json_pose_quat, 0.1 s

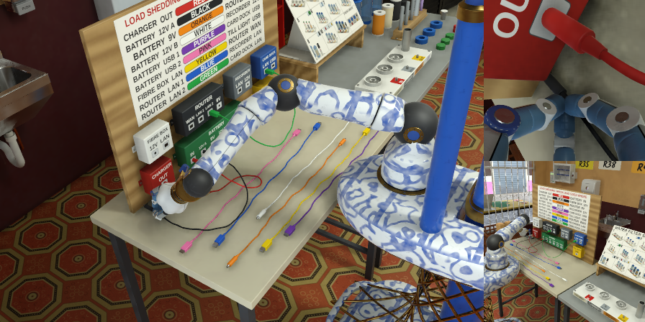R 621 416 27, 73 -1 -68, -68 2 -73, 0, tips 0 -7 147, 6 4 147, -6 4 147. Base. Camera -273 1089 975, 52 -61 -60, -80 -60 -8
{"arm": {"position": [0.621, 0.416, 0.027], "rotation": [0.281, -0.640, 0.656, -0.283], "gripper": 0.000, "thumb": [0.000, -0.007, 0.147], "index": [0.006, 0.004, 0.147], "middle": [-0.006, 0.004, 0.147]}, "base": [0.000, 0.000, 0.000]}

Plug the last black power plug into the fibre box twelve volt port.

{"arm": {"position": [0.623, 0.420, 0.023], "rotation": [0.281, -0.641, 0.654, -0.287], "gripper": 0.003, "thumb": [0.000, 0.003, 0.141], "index": [-0.006, -0.004, 0.138], "middle": [0.007, -0.004, 0.139]}}
